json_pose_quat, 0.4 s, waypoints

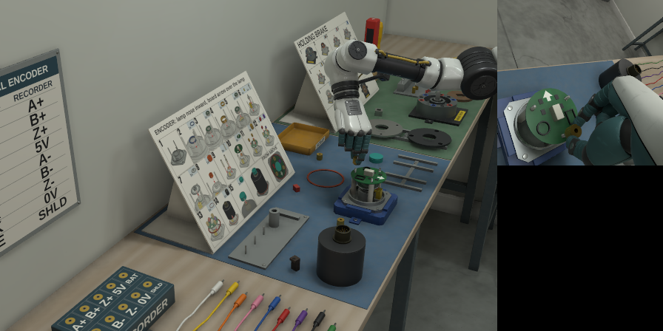R 529 -384 130, 0 -1 -100, 17 99 -1, 3, tips 15 34 123, 16 61 125, 6 45 63, -10 43 56, -22 42 51. Base. Camera 1256 756 797, -33 -82 -46, -93 37 0
{"arm": {"position": [0.529, -0.384, 0.130], "rotation": [0.003, 0.086, 0.996, -0.003], "gripper": 0.003, "thumb": [0.015, 0.034, 0.123], "index": [0.016, 0.061, 0.125], "middle": [0.006, 0.045, 0.063], "ring": [-0.010, 0.043, 0.056], "little": [-0.022, 0.042, 0.051]}, "base": [0.000, 0.000, 0.000]}

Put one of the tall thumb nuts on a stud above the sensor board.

{"arm": {"position": [0.531, -0.383, 0.122], "rotation": [-0.007, 0.090, 0.996, 0.007], "gripper": 0.000, "thumb": [0.016, 0.046, 0.119], "index": [0.018, 0.049, 0.122], "ring": [-0.010, 0.043, 0.055]}, "base": [0.001, 0.000, 0.000]}
